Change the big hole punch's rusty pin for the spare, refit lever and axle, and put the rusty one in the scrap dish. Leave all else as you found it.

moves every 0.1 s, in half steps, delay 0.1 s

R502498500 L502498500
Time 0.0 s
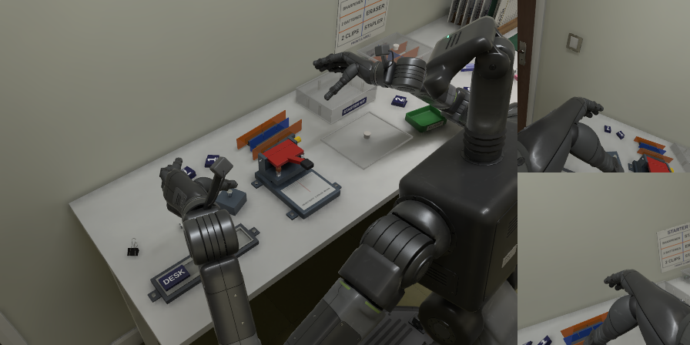C544 R533664508414551499484476596096t515488623i521606624m504606625r487607622l472604602e634695513 L467650405527549583592513463096t515512623i521394624m504394625r487393622l472396602e496697317

B498504499
B494515497
B488529493
L499498490 B483543490
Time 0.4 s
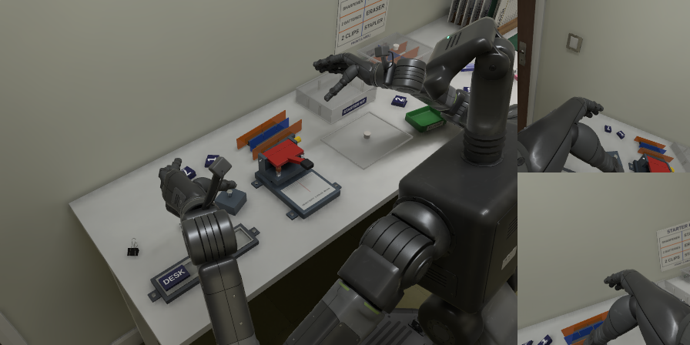C544 R533664506414551499485476596096t515488623i521606624m504606625r487607622l472604602e633694511 L466650404527549583592513462096t515512623i521394624m504394625r487393622l472396602e494697316

L496500488 B479552488
B478556487
B478555487
B480550488
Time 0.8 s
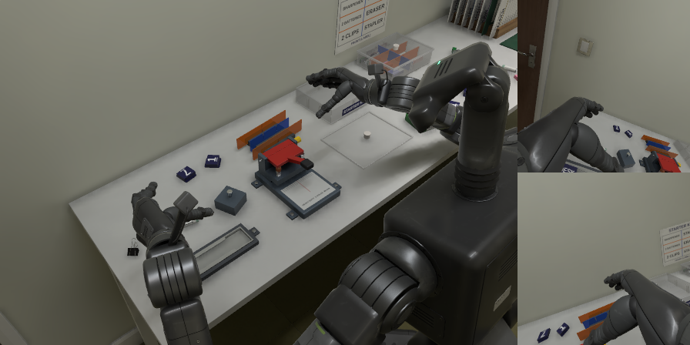C544 R526663486414552502488475596096t515488623i521606624m504606625r487607622l472604602e627694491 L455650386530548582590513459096t515512623i521394624m504394625r487393622l472396602e483697300

B484539491
B490525494
B496511497
hold
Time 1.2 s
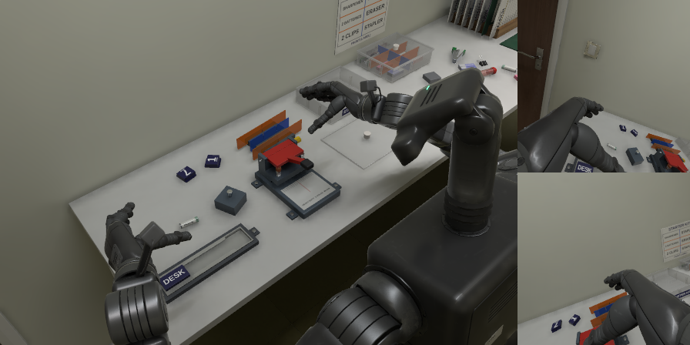C544 R521663473414552505490475596096t515488623i521606624m504606625r487607622l472604602e623695473 L448650375532548582589513457096t515512623i521394624m504394625r487393622l472396602e472697287

hold
hold
hold
hold
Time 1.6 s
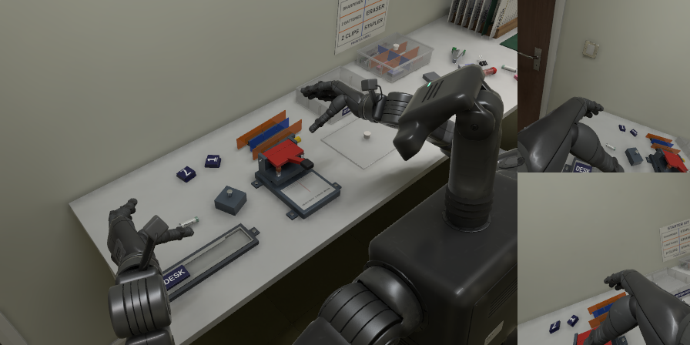C544 R522664475414551504490476597096t515488623i521606624m504606625r487607622l472604602e623695473 L449650377532549581589513457096t515512623i521394624m504394625r487393622l472396602e472697287

hold
hold
hold
Rm500499500
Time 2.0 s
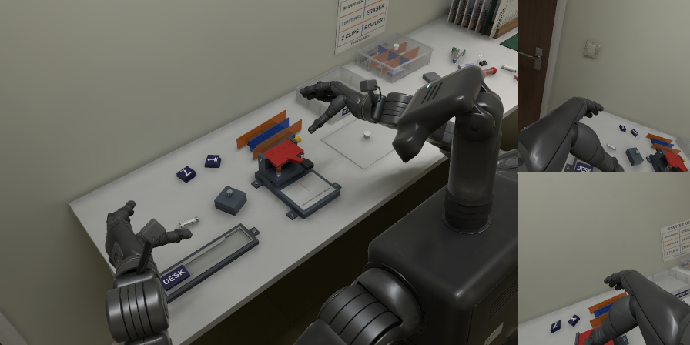C544 R522664474414552504490476596096t515488623i521606624m504606625r487607622l472604602e622694473 L449650376532548581589513457096t515512623i521394624m504394625r487393622l472396602e472697287

Ri498500500m500485500r500492501l500499501
Ri496500500m500453485r500462496l502480507
Ri495500500m501445465r502437471l505448498
Rm502459453r502448450l507438471
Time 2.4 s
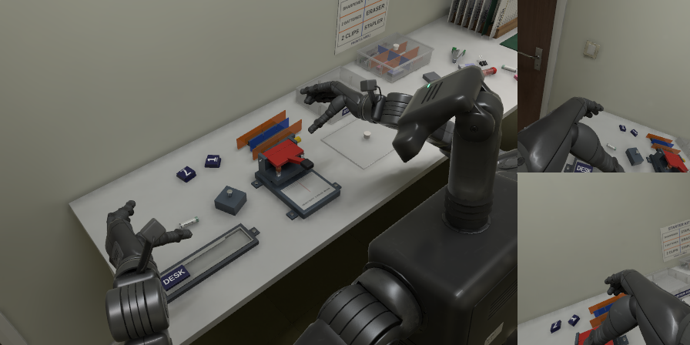C544 R522664474414552504490476596085t515488623i518605624m504571618r487579621l473591608e622694473 L449650376532548581589513457096t515512623i521394624m504394625r487393622l472396602e472697287

Ri498500500m502483465r502475452l505460452
Rr501496474l502487464
Rl500500483
Rl500501496
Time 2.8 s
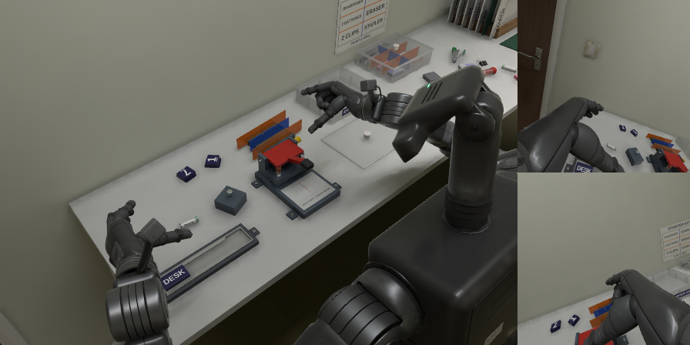C544 R522664474414552504490476596072t515488623i515605624m506543575r490540568l479538564e622695473 L449650376532548581589513457096t515512623i521394624m504394625r487393622l472396602e472697287

Rr500500498l500501497
Li501500500r500508501l500501501
Rr500500499 Li502500500m501500500r500538496l502520507
Lm502500500r502563471l505552498
Li502500500r502553451l507562471
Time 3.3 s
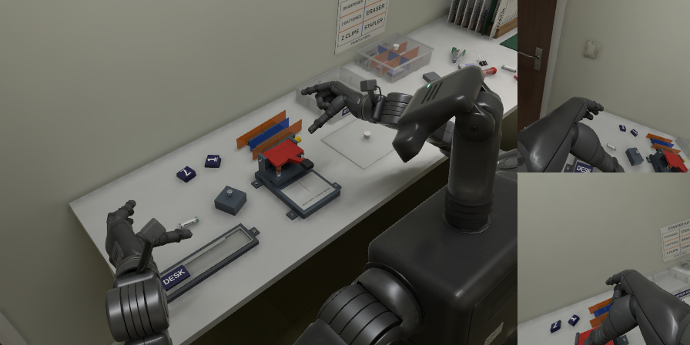C544 R522664474414552504490476596072t515488623i515606624m506543575r490540566l478539560e622695473 L449650376532548581589513457096t515512623i522395624m504394625r487408623l472401605e472697287

Lr502525452l505540452
Lr501504474l502513464
Ll500500483
Lr500500498
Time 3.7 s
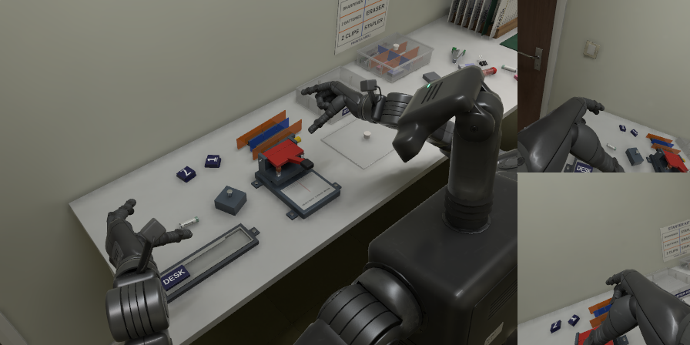C544 R522664474414552504490476596072t515488623i515606624m506543575r490540566l478539560e622694473 L449650376532548581589513457096t515512623i524395624m506394625r490460569l479462565e472697287

R503500504503498494500t500505501i500495501 L508500511499506506500r500500498l500499497
R501506508509494481500t500511502i500490502 L519506534496518519500
R500512516518488465500t500511501i500488501 L533514562492532533500
R501518520526484454500t500513500i500487500 L546522587490546546500
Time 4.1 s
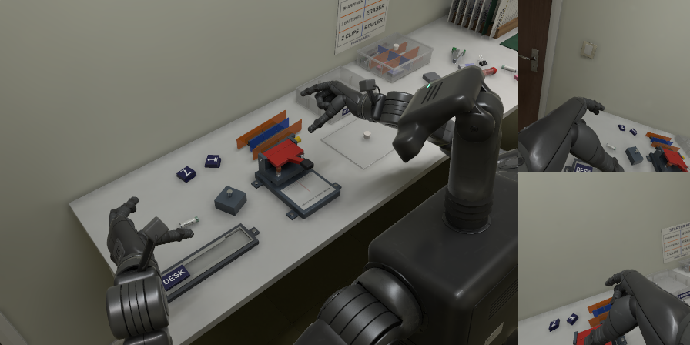C544 R522664475417555504488474596063t515493624i515600625m506543575r490540566l478539560e622693474 L450651379533550580587517453096t515512623i524395624m506394625r490460566l478461560e471696287

R501520522528482450500t500510500i500489500 L549524594488550548500
R501520520526484452500t500511500i500488500 L548522588490548546500
R498518518522486455500t500512500i500488500 L545518579492542543500e465396493
R500516514521488461500t500511500i500488500 L539516567493536537500e468398500
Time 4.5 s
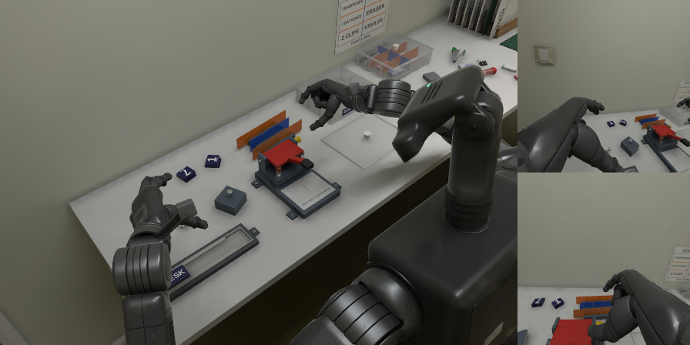C544 R522669479436577507469466589041t515507625i515584626m506543575r490540566l478539560e622685477 L458656394538566565561534429096t515512623i524395624m506394625r490460566l478461560e465686288

R499512510518490467500t500510500i500488500 L532514556494530533500e470434518
R501510510515492474500t500509500i500495500 L527512549496526527500e467496557
R499510510513492476500t500505500i500497500 L527510549497526525500e467538583
R501512508513492476500t501511497i501485496m500500498r500500499l501500499 L532514558494530529500e466554608
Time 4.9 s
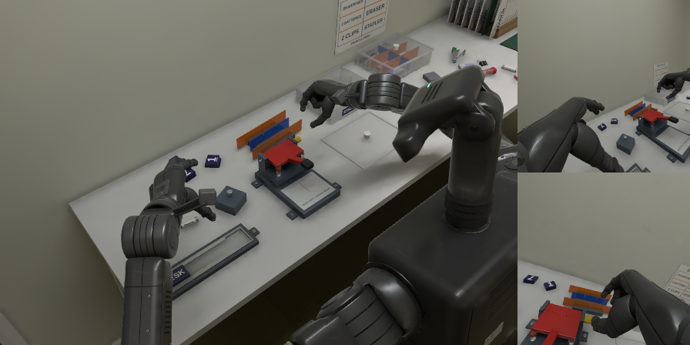C544 R522672481455588514455464582021t515521625i516570626m506543575r490540566l478539560e619680479 L464660405535577554536542417096t515512623i524395624m506394625r490460566l478461560e459673292

R501510508513492476500t500502500i500498500m500501500r500501500l501500500 L545518577491540540500e464546640
R501508506509494481500t500507499i500494499m500500499 L555524595489550552500
R501504506507496489500t501518495i502486495m500500497r500501498l500500498 L563526605487556556500
R502500502t499499501i499504501m500500501r500500501l500500501 L563526605488556558500
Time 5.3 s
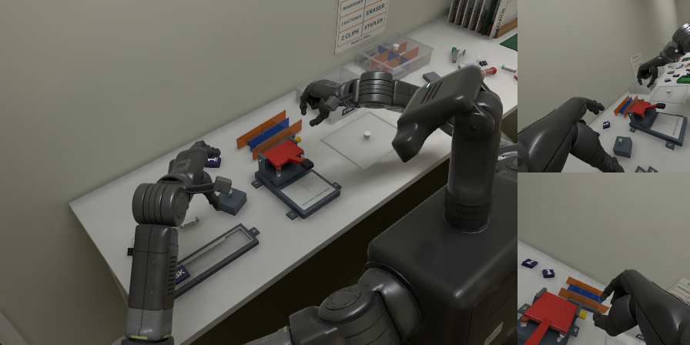C544 R522675483468593519445466576012t516527624i516564625m506544574r490541566l479539560e617677480 L471664418527587542505542409096t515512623i524395624m506394625r490460566l478461560e453681316

Rr500499501l500500501 L564526602489556556500
Rt499489503m500500502l500500501 L564528602489556556500
L562530603489556556500
Ri500501500 L560530597489552554500
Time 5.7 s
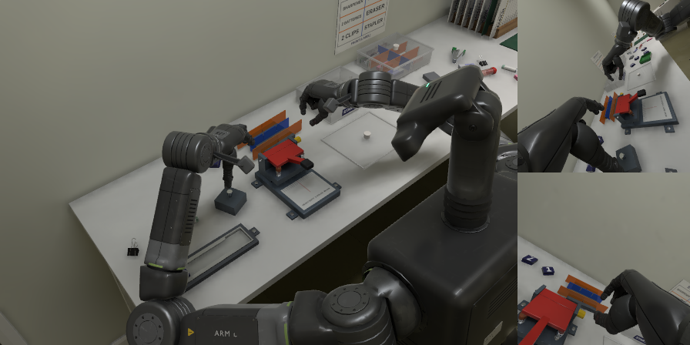C544 R522675484469593520444466576013t515527625i515567626m507544575r490540566l479539560e617676480 L481670437506596528458528414096t515512623i524395624m506394625r490460566l478461560e452679346

L551526582490546548500
L541518561493536537500
L525510539497524523500
L513504520500512512500
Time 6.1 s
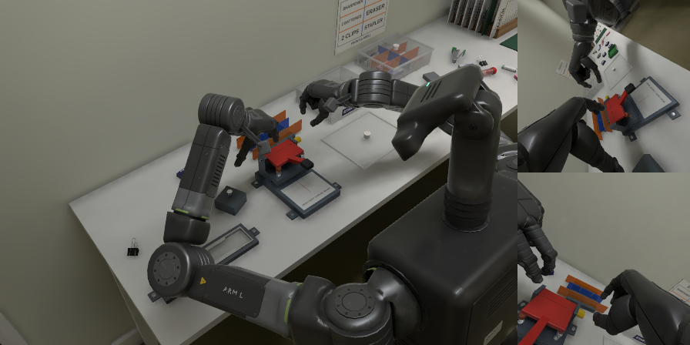C544 R522675484469593520444466576014t515526625i515568626m507543574r490540566l479539560e617676480 L490675454484596523428504430096t515512623i524395624m506394625r490460566l478461560e458672367

hold
L502498500
hold
hold
hold
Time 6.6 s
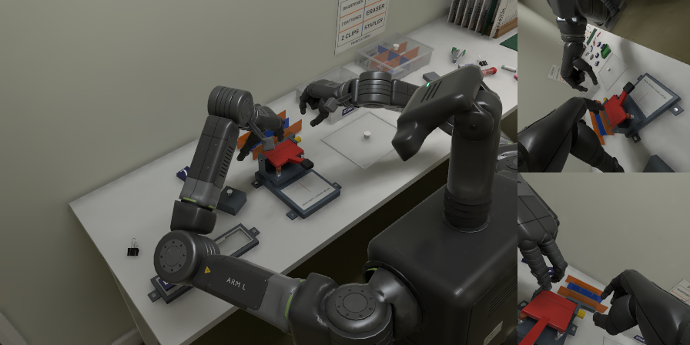C544 R522675484469593520444466576014t515526625i515568626m507543574r490540566l479539560e617676480 L492676456480595523425500434096t515512623i524395624m506394625r490460566l478461560e460671371

hold
R502496498
R501496496 L499496496
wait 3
R492522503
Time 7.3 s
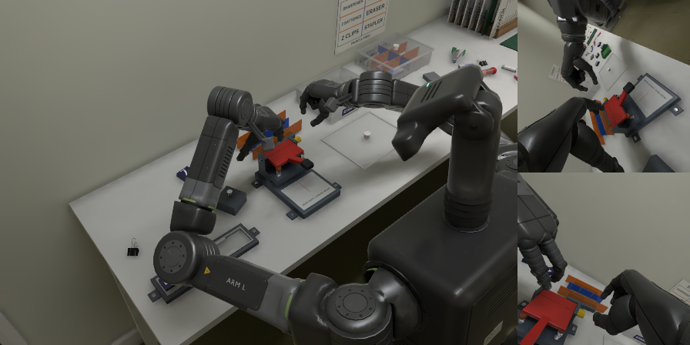C544 R523675483469593520444466576014t515526625i515568626m507543574r490540566l479539560e617676480 L492676456480595523425500434096t515512623i524395624m506394625r490460566l478461560e460671371

R485548508e503520494
R477572511
R477574511500500500500
R481564509
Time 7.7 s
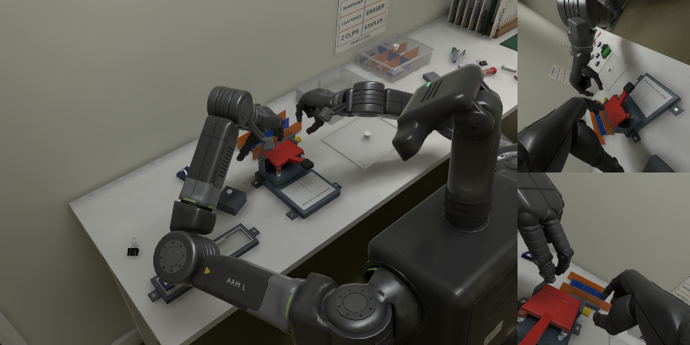C544 R520684485469593519444466576014t515526625i515568626m507543574r490540566l479539560e618679479 L492676456480595523425500434096t515512623i524395624m506394625r490460566l478461560e460671371

R485550508
R487538506500500500500
R489536506
R492522503
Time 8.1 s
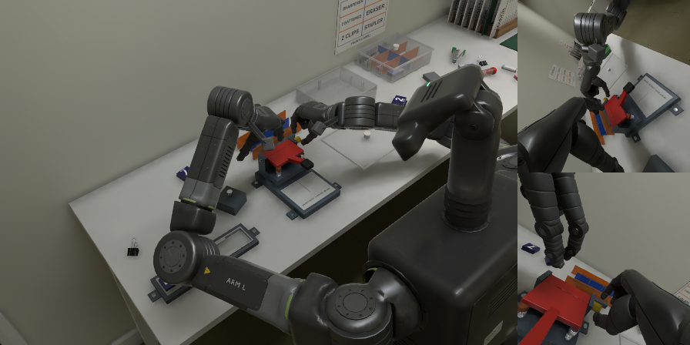C544 R517694487470593519444466576014t515526625i515568626m507543574r490540566l479539560e618685477 L492676456480595523425500434096t515512623i524395624m506394625r490460566l478461560e460671371

hold
R500498498
Rt500504500i500497500
Rt500506500i500495500
Rt500506500i500495500
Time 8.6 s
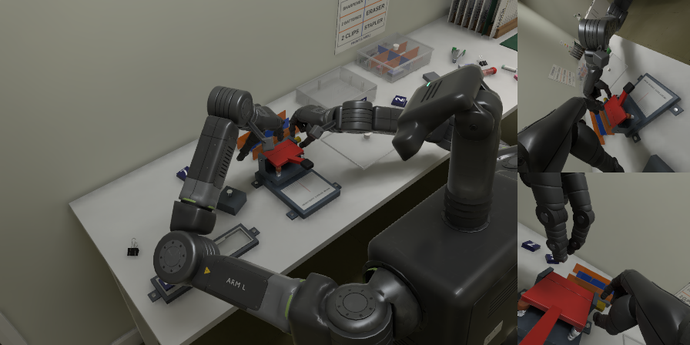C544 R516697488470593519444466576013t515527625i515567626m507543574r490540566l479539560e618687477 L492676456480595523425500434096t515512623i524395624m506394625r490460566l478461560e460671371

Rt500506500i500494500
Rt500501500i500494500
Ri501494500
Rt501506498i501496498r500500499 L502498498
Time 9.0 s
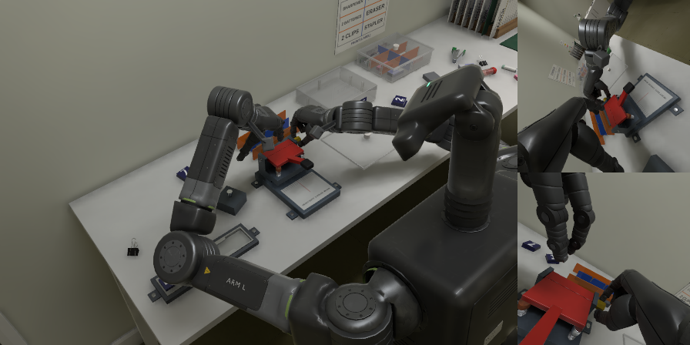C544 R516697487470593519444466576006t515531625i515561626m507543574r490540566l479539560e618687477 L492676456480595523425500434096t515512623i524395624m506394625r490460566l478461560e460671371

Rt501512497i501493497m500500497r500500497l501500498
Rt501514496i501492497l501500497
Rt501512497m500500497r500500497
Rt501511497m500500497r500500497l501500497
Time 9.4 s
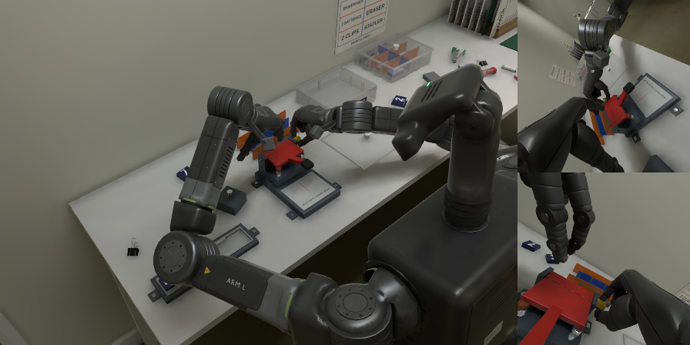C544 R516697488470593519444466576004t515533625i516560625m507543572r490540564l479539558e618687477 L492676456480595523425500434096t515512623i524395624m506394625r490460566l478461560e460671371

Rm500500497r500500497
Rm500500497r500500497l500500498
Rm500500497r500500497l500500498
R511496507
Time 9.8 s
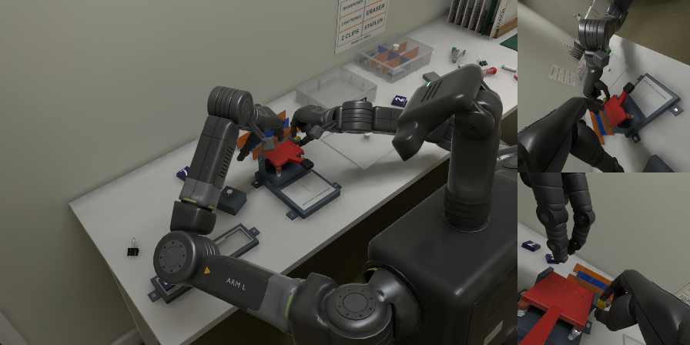C544 R516697487470593519444466576004t515533625i516560626m507544569r490540561l479539555e618687477 L492676456480595523425500434096t515512623i524395624m506394625r490460566l478461560e460671371

R529496522m500500497r500501498l500501498
R548498538e559486502 L509502505498502498500
R558498545m500500497r500501498l500501498 L525510519493506495500
R561498546 L544522539487508492500
